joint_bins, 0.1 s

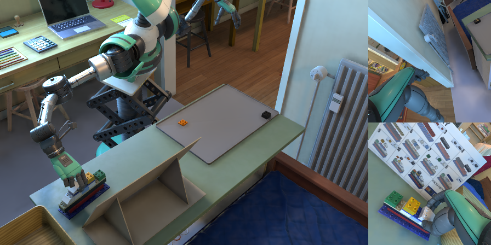R joints 120 126 -89 73 99 -71 -40, 204 -770 97, 1 -2 -100, 96 -27 1, 25, tips 16 26 124, 24 66 125, 6 66 125, -10 43 56, -22 42 51. L joints 7 56 56 129 75 -111 10, 362 437 210, 0 0 -100, -100 0 0, 96, tips 15 12 123, 21 -106 124, 4 -106 125, -13 -107 122, -28 -104 102. Torso joints 167. Base. Camera 876 -1442 1115, -29 71 -64, 92 38 1

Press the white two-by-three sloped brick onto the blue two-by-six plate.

129 128 126 128 128 129 128 27 128 128 128 128 128 128 128 128 128 128 128 128 128 128 128 128 128 128 128 128 128 128 255 128 128 128 128 128 128 128 128 128 128 128 128 128 128 128 128 128 128 128
